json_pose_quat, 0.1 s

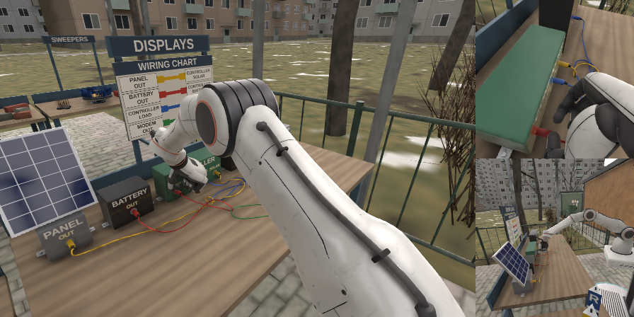R 874 148 60, 29 33 -90, 39 -90 -21, 7, tips 23 47 154, 25 87 157, 10 62 93, -14 59 82, -31 58 74. Base. Camera 32 186 594, 85 -27 -44, -31 -95 -1
{"arm": {"position": [0.874, 0.148, 0.060], "rotation": [0.142, -0.958, -0.178, -0.175], "gripper": 0.007, "thumb": [0.023, 0.047, 0.154], "index": [0.025, 0.087, 0.157], "middle": [0.010, 0.062, 0.093], "ring": [-0.014, 0.059, 0.082], "little": [-0.031, 0.058, 0.074]}, "base": [0.000, 0.000, 0.000]}

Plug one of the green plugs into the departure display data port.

{"arm": {"position": [0.845, 0.117, 0.081], "rotation": [0.122, -0.969, -0.122, -0.178], "gripper": 0.009, "thumb": [0.024, 0.044, 0.154], "index": [0.025, 0.089, 0.157], "middle": [0.009, 0.061, 0.103], "ring": [-0.014, 0.057, 0.090], "little": [-0.030, 0.056, 0.081]}}
